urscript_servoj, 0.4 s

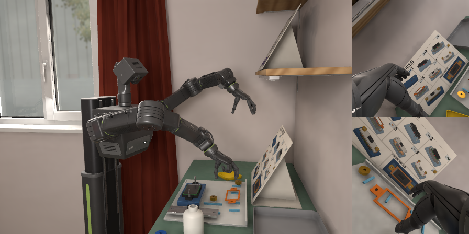R joints 107 17 -119 101 56 -55 87, 554 11 98, 7 -2 -100, 97 24 7, 70, tips 12 -2 105, 20 81 106, 6 81 105, -8 34 56, -18 33 50. L joints 139 52 -119 95 96 -70 40, 559 270 344, 0 0 -100, -100 0 0, 81, tips 13 10 103, 18 -89 104, 3 -90 105, -11 -90 102, -24 -88 86. Torso joints 672. Base. Camera 939 -1207 527, -45 88 -13, 89 45 -2
servoj([1.8734, 0.2958, -2.0699, 1.7713, 0.9839, -0.9679, 1.5170]) # right
rq_move(34) # right
set_thumb([0.012, -0.002, 0.105]) # right
set_index([0.020, 0.081, 0.106]) # right
set_middle([0.006, 0.081, 0.105]) # right
set_ring([-0.008, 0.034, 0.056]) # right
set_little([-0.018, 0.033, 0.050]) # right
servoj([2.4282, 0.9067, -2.0771, 1.6581, 1.6757, -1.2241, 0.7001]) # left
rq_move(0) # left
set_thumb([0.013, 0.010, 0.103]) # left
set_index([0.018, -0.089, 0.104]) # left
set_middle([0.003, -0.090, 0.105]) # left
set_ring([-0.011, -0.090, 0.102]) # left
set_little([-0.024, -0.088, 0.086]) # left
set_torso([0.672])
set_base([0.000, 0.000, 0.0000])

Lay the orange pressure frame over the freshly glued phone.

servoj([1.7290, 0.2076, -2.0441, 1.5157, 0.9112, -0.8898, 1.4463]) # right
rq_move(33) # right
set_index([0.020, 0.081, 0.105]) # right
set_ring([-0.008, 0.033, 0.056]) # right
set_little([-0.017, 0.033, 0.050]) # right
servoj([2.4281, 0.9075, -2.0774, 1.6604, 1.6753, -1.2235, 0.7016]) # left
set_base([0.000, 0.000, 0.0002])
